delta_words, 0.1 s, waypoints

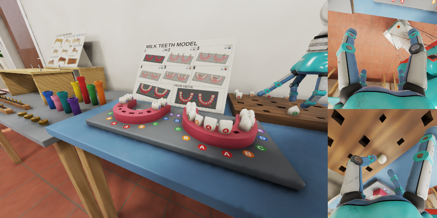R 394 102 303, 0 100 0, -39 0 -92, 39, tips 0 -26 123, 94 0 110, 0 26 124, -94 0 110. L -229 -116 139, 0 100 0, 88 0 48, 126, tips 0 73 123, 73 0 123, 0 -73 123, -73 0 123. Base. Head -29 23. Camera 975, 0 39 92, 100 0 0

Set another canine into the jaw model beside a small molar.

R left 1 down 12 near 1 close 9t500505500i502500498m500495500r498500499 L right 0 tipaway 0 B501500500 E501502
